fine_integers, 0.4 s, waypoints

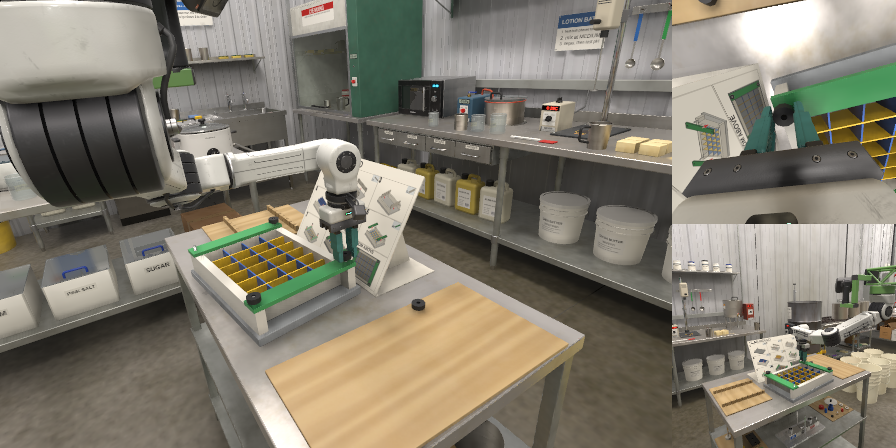R 745 269 108, 0 0 -100, -100 -2 0, 29. Base. Camera 331 -412 526, 46 79 -39, 85 -53 -7
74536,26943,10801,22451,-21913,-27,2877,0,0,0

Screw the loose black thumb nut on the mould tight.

74546,26957,10760,10931,-29421,-24,0,3,-13,0
